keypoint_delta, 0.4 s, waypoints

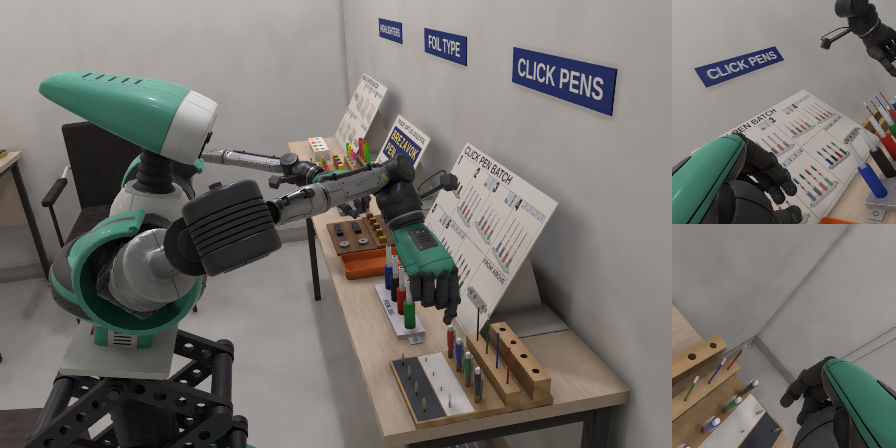R 119 490 771, 0 100 -1, 42 -1 -91, 28, tips 15 17 124, 15 77 125, 6 44 74, -10 40 66, -21 39 60. L 7 507 1245, 51 74 -44, -63 67 39, 8, tips 15 -35 125, 21 -58 125, 4 -59 126, -12 -59 122, -28 -61 110. Base. Camera 1446, -3 40 92, 100 8 0

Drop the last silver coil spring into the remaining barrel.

R510541435500500495500501505t500500500i500500500m500500500r500500500l500500500 L500500500t500500500i500501501m500500500r500500500l500500500 B500500500
